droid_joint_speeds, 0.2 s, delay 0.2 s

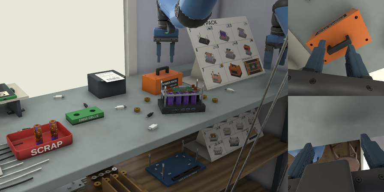R joints 40 2 113 0 -114 -40, 351 -443 103, 0 0 -100, 0 -100 0, 94. L joints -28 43 56 0 -98 -12, 603 -62 132, 0 0 -100, 64 77 0, 40. Torso joints 746. Base. Camera -272 706 417, 75 -56 -36, -60 -80 0

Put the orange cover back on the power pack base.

[0.00, 0.00, 0.00, 0.00, 0.00, 0.00, 0.00, 0.01, 0.11, -0.21, 0.00, 0.10, -1.46, 0.57, 0.000, 0.000, 0.000, 0.00]
